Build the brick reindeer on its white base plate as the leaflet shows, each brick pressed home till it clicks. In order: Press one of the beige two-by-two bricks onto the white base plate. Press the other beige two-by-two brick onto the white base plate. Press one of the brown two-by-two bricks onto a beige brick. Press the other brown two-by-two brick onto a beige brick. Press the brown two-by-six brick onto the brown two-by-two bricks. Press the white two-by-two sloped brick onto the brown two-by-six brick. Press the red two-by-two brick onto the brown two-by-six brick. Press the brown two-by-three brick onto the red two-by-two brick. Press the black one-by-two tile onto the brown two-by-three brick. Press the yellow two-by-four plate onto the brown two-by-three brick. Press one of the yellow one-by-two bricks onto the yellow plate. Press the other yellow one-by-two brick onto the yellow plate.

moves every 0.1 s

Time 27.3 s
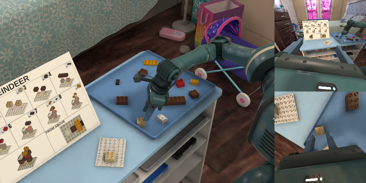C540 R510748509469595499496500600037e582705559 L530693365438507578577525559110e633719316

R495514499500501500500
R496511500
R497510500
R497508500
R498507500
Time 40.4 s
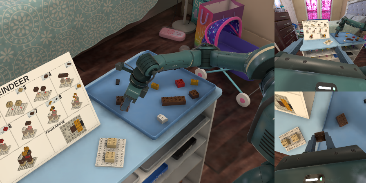C540 R490739509465593509526500597031e566709548 L530693365438507578577525559110e632719316

R486500445500494500500
R486500445500494500500
R487500445500494500500
R487501445499493501500
R487505447499493501500
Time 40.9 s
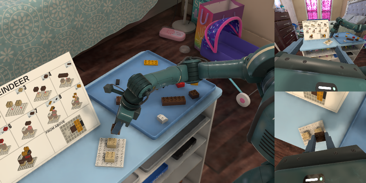C540 R483740480465593505514500599031e551712529 L530693365438507578577525559110e633719316

R488509452500493500500
R492514466500494500500
R495515482
R499513494
R500506499
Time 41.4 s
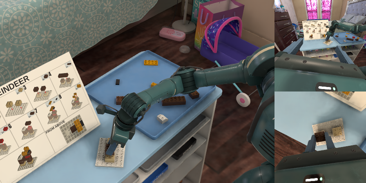C540 R479746465464593502507500600031e546714518 L530693365438507578577525559110e633719316

R500503501
R500502501500499500500
hold
R500500500500500500500
R500500500
R500501500
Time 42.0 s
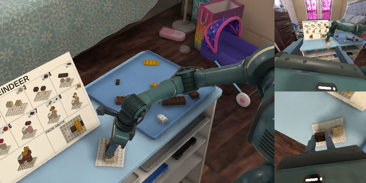C540 R479747465464593502506500600031e547714518 L530693365438507578577525559110e632719316

hold
hold
hold
R499503501501500500500
R498506501
R499506500501500500500
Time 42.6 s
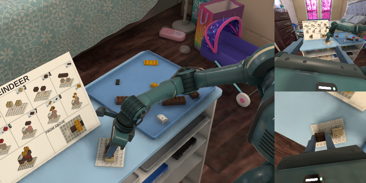C540 R479749465464593503506499600031e547714518 L530693365438507578577525559110e632719316

hold
R501502499
R501502499
R500503499
R500505500
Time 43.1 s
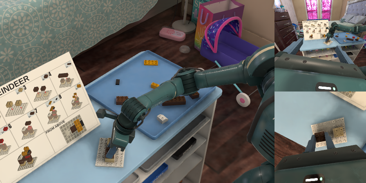C540 R479750465464593503506499600031e547715518 L530693365438507578577525559110e632719316

R500506500
R500509500
R500512500500500499500
R500513500
R500513500
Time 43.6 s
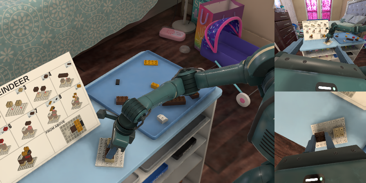C540 R479751465463593503506499600031e547715518 L530693365438506578577525559110e633719316

R500512500
R500507500
R500502500
R500500500
hold
hold
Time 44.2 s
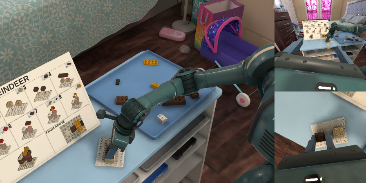C540 R479751465464593503506499600030e547715518 L530693365438507578577525559110e632719316

R500500500500500500511
hold
hold
hold
R500496501
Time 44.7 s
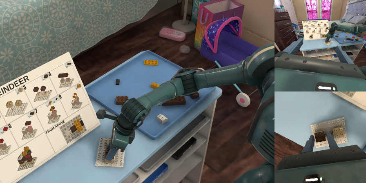C540 R479751465464593503506499600041e547715518 L530693365438507578577525559110e632719316

R500489500
R504479504500502500500
R510470510500506499500
R520472521500511498503e501487518
R532485531500514497500e510486533
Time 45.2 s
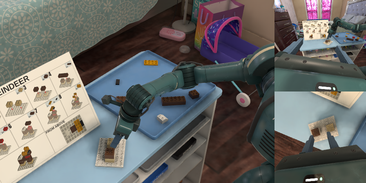C540 R485739471466594507517499599044e546711522 L530693365438507578577525559110e632719316

R540496539500515496500e518486543
R542499542499515496500e524488544
R543500542499514497500e529494541
R543501542499514497500e532491540
R543501541499514497500e534485540
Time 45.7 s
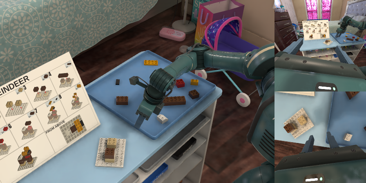C540 R507738493472595513542500591044e559705544 L530693365438507578577525559110e633719316

R543500541499514496500e538484538
R543500541498514496500
R543500541498514497500
R543501541498514497500
R542500541498514497500
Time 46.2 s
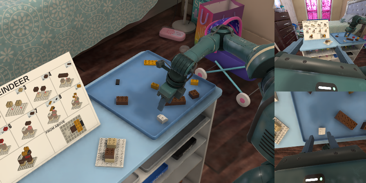C540 R529737514480597516563500577044e583696562 L530693365438507578577525559110e632719316

R542500540498514497500
R543500540499514497500
R543500540498514498500
R542500539498513498500
R541502539498514498500
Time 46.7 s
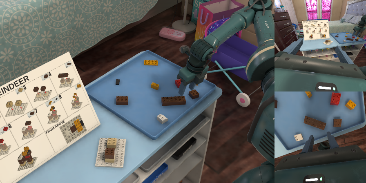C540 R551737535487598517580500559044e614669569 L530693365438506578577525559110e633719316

R538506537497515498500
R530511531497514498500
R517515521499510499500
R508515511500505499500
R503509504500502499500
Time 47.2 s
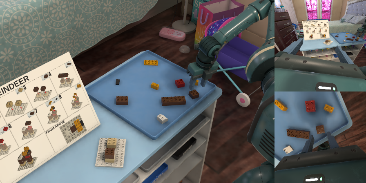C540 R562743547492598516590500544044e628655564 L530693365438507578577525559110e633719316

R500504501
R499502500
hold
hold
hold
R499507503
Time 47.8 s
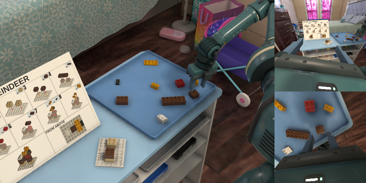C540 R562744547493598516590500544044e627655564 L530693365438507578577525559110e633719316

R498513505
R498518505
R497518504
R498517504
R499513503500499501500
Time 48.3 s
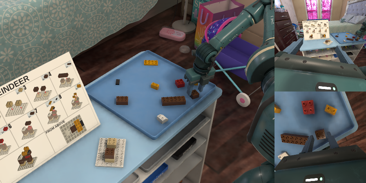C540 R561752550493598516590500544044e623659566 L530693365438507578577525559110e633719316

R500509502
R499505500
R499503500
hold
hold
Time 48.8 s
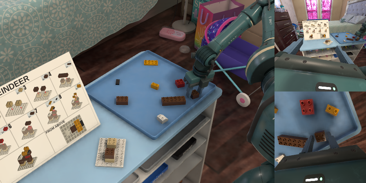C540 R561755550492598516589500545044e622660567 L530693365438507578577525559110e633719316

R500500500500500500460
R500500500500500500460
R500500500500500500460
R500500500500500500467
hold
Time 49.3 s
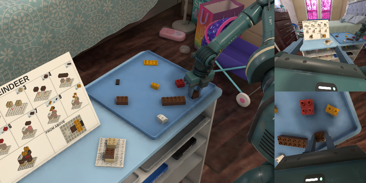C540 R561755550492598516589500545030e622660567 L530693365438507578577525559110e633719316

hold
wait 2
R500493500
R500484500
R497471497500496500500e512493495
R491463493500491500500
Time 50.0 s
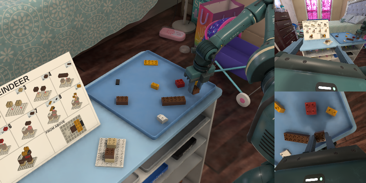C540 R560747549491598515588500548030e625657565 L530693365438507578577525559110e633719316

R479467484500487500500
R468478474500485500500
R461490467500485500500
R458496465500486500500
R457498465500486500500
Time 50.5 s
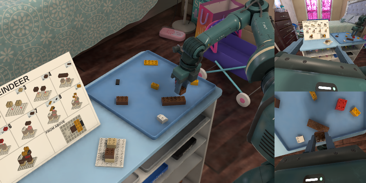C540 R542738534488599512573500569030e612672569 L530693365438507578577525559110e632719316

R457498465500486501500
R458498465500487501500
R458498464500487501500
R458498464500486501500e446532477
R458499464500486501500
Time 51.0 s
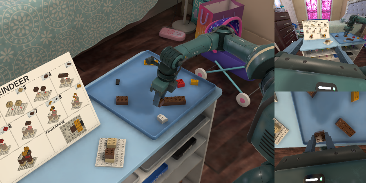C540 R520737515485599509553500585030e583696563 L530693365438507578577525559110e632719316

R458498464500486501500
R458498464500487501500
R458498465500487501500
R458498465500486501500
R458498464500486501500
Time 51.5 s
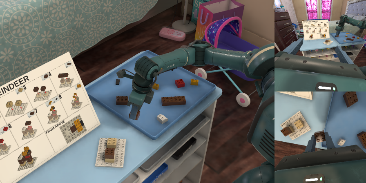C540 R497737496484599505530500595030e560703546 L530693365438507578577525559110e633719316

R459499464500486501500
R461503467500486501500
R465508470500486501500
R476513480500489501500
R487516489499493501500
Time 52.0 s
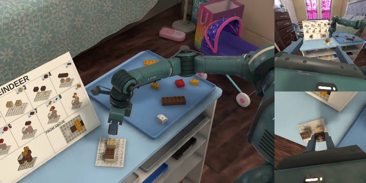C540 R481740482483599502508500600030e546702528 L530693365438507578577525559110e633719316

R495513497
R499507500500499500500
R500503501
hold
R500501500
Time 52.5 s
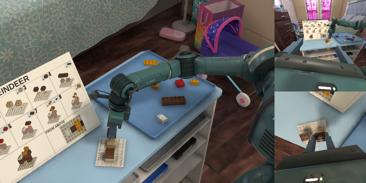C540 R480743481483598501506500600030e546703528 L530693365438507578577525559110e632719316

R500501500
hold
hold
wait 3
R500507500
R499513499
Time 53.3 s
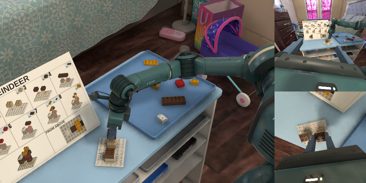C540 R480745481483599501506500600030e546704528 L530693365438507578577525559110e632719316

R499515499500499499500
R499512499
R500508500
R500504500
R500502500
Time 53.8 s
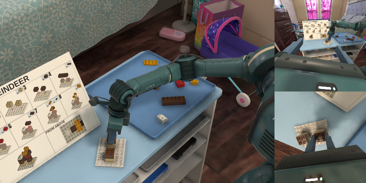C540 R480750481484599501505500600030e546706527 L530693365438507578577525559110e632719316

R501502499
R501503499
R500504500
R500507500
R500509500
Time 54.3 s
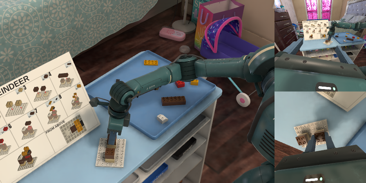C540 R480751481483599501505500600030e547706527 L530693365438507578577525559110e632719316

R500511500
R500512500
hold
hold
R500507500
R500502500
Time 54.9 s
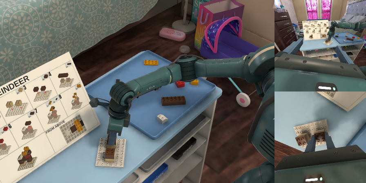C540 R480751481483599501505500600030e547706527 L530693365438506578577525559110e633719316

R500501500
hold
R500500500
hold
R500500500500500500511
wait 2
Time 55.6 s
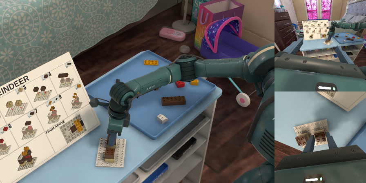C540 R480751481483599501505500600042e547706527 L530693365438507578577525559110e632719316

hold
R500499500
R500493500
R501485501
R506474506
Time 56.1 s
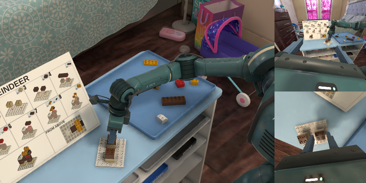C540 R480747481483599501505500600041e546705527 L530693365438507578577525559110e632719316

R513469513501498501503
R525477523501497502500
R535490531500497502500
R541498537499498502500
R542500537499498501500
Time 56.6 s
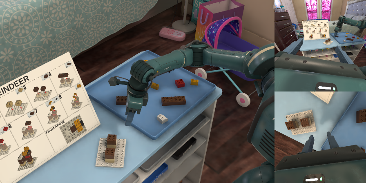C540 R496738496479598500501500600044e557702544 L530693365438507578577525559110e632719316

R542500537500497501500
R541500537500497501500
R542501537500498501500
R542501537500498501500
R541500536500497502500
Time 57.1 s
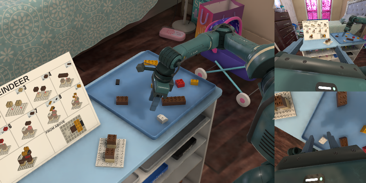C540 R518738515476597500497500600044e584695563 L530693365438507578577525559110e632719316

R541500536499497502500
R541500536499498501500
R541500536499498501500
R539503536500497502500
R534507533500497502500
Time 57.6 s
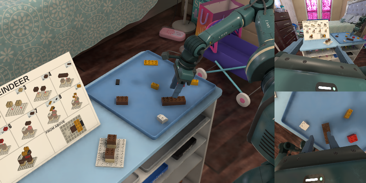C540 R539739534472596498491500600044e616668569 L530693365438506578577525559110e632719316

R522513523499498501500
R509516513499499501500
R502513505
R500506502
R499503500
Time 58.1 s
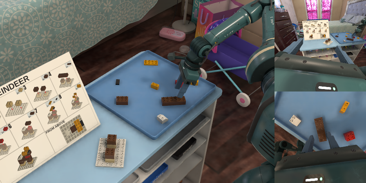C540 R543744539471595496490500599044e622660567 L530693365438507578577525559110e632719316

hold
hold
hold
R497507500
R495513501
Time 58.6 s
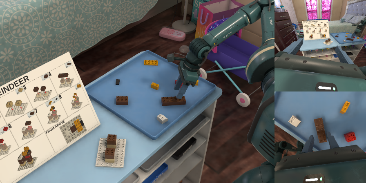C540 R542746539471596496490500599044e621661567 L530693365438507578577525559110e632719316

R493517501
R493517501501500500500
R494516500
R496513500
R498509499
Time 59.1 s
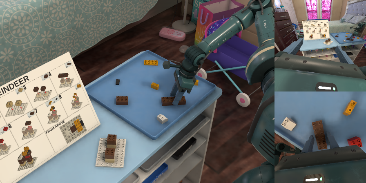C540 R539754540471596497489500599044e616667569 L530693365438507578577525559110e632719316

R499506500
hold
R499501500
R499500499500500500460
R500500500500500500460
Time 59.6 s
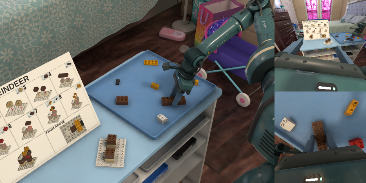C540 R539755540471596497490500599034e615669569 L530693365438507578577525559110e632719316

R500500500500500500462
hold
hold
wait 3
R500493500
R500484500500499500500
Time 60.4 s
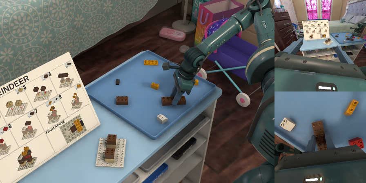C540 R539755540471596497490500599031e615668569 L530693365438507578577525559110e632719316

R498472498500495500500
R495466494500490500500e509496499
R489469487500485500500
R482477480500482500500
R475487472500481500500
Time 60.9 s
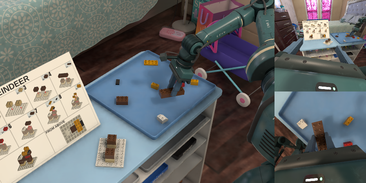C540 R534740534472596491470500595031e615669569 L530693365438507578577525559110e633719316

R470493467500480500500
R467497464500481501500
R466497463500481501500
R466497463500481501500
R467497463500481501500
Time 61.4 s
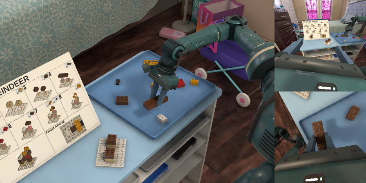C540 R517738515477596482439500579031e592690567 L530693365438507578577525559110e633719316

R467497463500481501500
R467497463501481500500
R466498463500481500500
R467498463500481501500
R467497464500481501500
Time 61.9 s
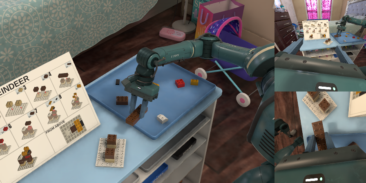C540 R500736496485596475415500553031e567701552 L530693365438507578577525559110e633719316

R467497464500481501500
R468498464500482501500
R470499466500482501500
R473503470500482501500
R478508475500483501500
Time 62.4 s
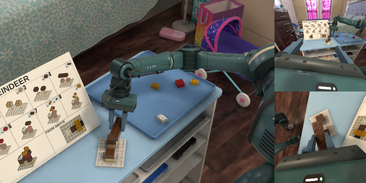C540 R484736477494596471402500521031e548701533 L530693365438507578577525559110e633719316

R486513484500487501500
R492514492500491500500
R497511497500495500500
R499506499
R500503500
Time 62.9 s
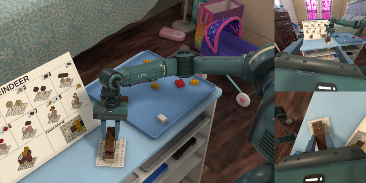C540 R480742473498596471400500506031e544701526 L530693365438507578577525559110e633719316

R500502501
hold
R500501500
hold
hold
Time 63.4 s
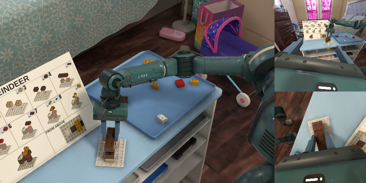C540 R480742473498596471400500506031e544702526 L530693365438507578577525559110e633719316

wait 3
R501504499
R501507498
R501506499500500499500
R500503500
R500502500
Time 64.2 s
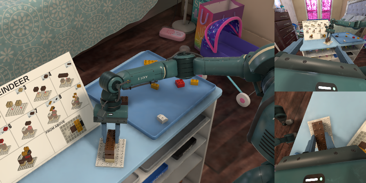C540 R480745472499596471400501506031e544702525 L530693365438507578577525559110e633719316

R500502500
R500503500
R500505500
R500509500
R500513500
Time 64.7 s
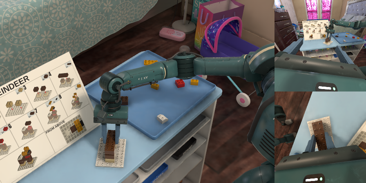C540 R480745472499596471400500506031e545703525 L530693365438507578577525559110e633719316

R500517500
R500521500501500500500
R500519500
R500517501
R501509501
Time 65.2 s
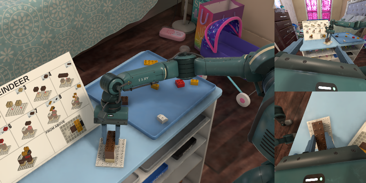C540 R480746472498595470400500506030e545703525 L531693365438506578577525559110e633719316

R501501501501500499500
R500500500
R500499500
hold
hold
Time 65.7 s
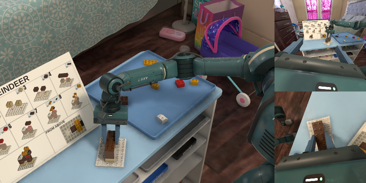C540 R480746472499596471400500506030e545703525 L530693365438507578577525559110e632719316

R500500500500500500511
hold
hold
hold
R500499500
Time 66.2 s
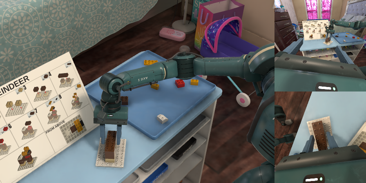C540 R480746472499596471400500506041e545703525 L530693365438507578577525559110e632719316

R500494500
R501486501
R505475505500504500500
R511470510500508500500
R521479519500513500500
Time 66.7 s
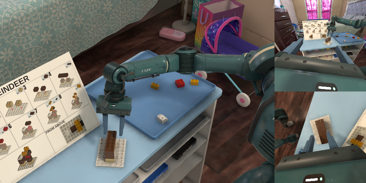C540 R483735475496596471401500514041e546700529 L530693365438507578577525559110e633719316

R530492526500516499500
R537500532500517499500
R540502533500516499500
R541503534499515500500
R541504534499515500500
